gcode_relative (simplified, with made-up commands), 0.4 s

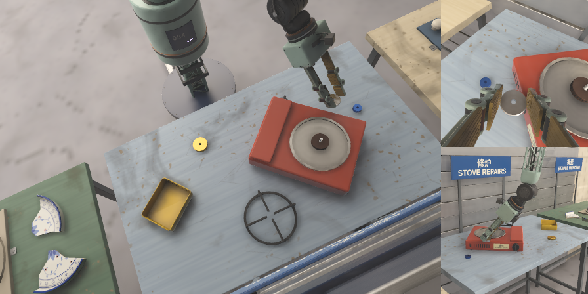R 750 351 116, 59 26 -76, 41 -91 1, 45. Camera 1117 -103 943, -41 4 -91, 40 91 -14

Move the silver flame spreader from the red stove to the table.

G91 G1 X-32.7 Y33.3 Z-64.1 A0.1 B0.4 C4.4 S34.9
